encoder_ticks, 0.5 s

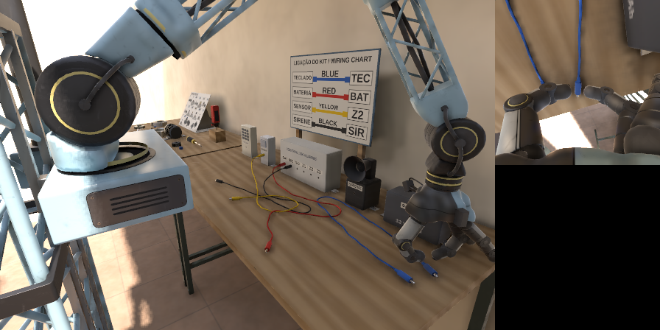R joints 10 50 -18 106 30 28 -27, 643 -254 29, 0 0 -100, 93 -36 0, 20, tips 0 -22 158, 30 125 156, 0 21 160, -30 124 157. Torso joints 630. Camera 78 -540 451, 41 85 -34, 89 -45 -5
2161,2622,1849,3259,2385,2364,1743,20,0,-22,158,30,125,156,0,21,160,-30,124,157,630

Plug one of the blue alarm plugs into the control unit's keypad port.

2180,2630,1878,3266,2399,2323,1723,20,0,-22,158,30,125,156,0,21,160,-30,124,157,630
